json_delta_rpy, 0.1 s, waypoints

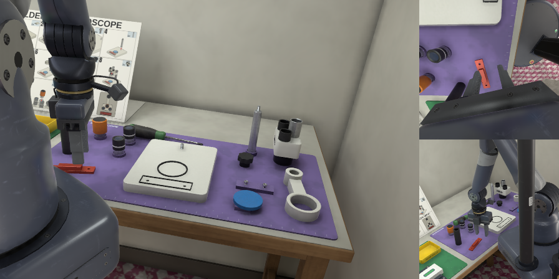R 315 183 843, 0 -1 -100, -75 -66 0, 40. Base. Camera -58 -331 1177, 78 46 -43, 54 -84 9

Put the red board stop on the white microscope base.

{"arm": {"position": {"x": 5.2, "y": 38.6, "z": -14.6}, "rotation": {"roll": 0.4, "pitch": 0.2, "yaw": -3.0}}, "base": {"forward": 0.1, "left": -0.2, "turn_left": 0.0}}
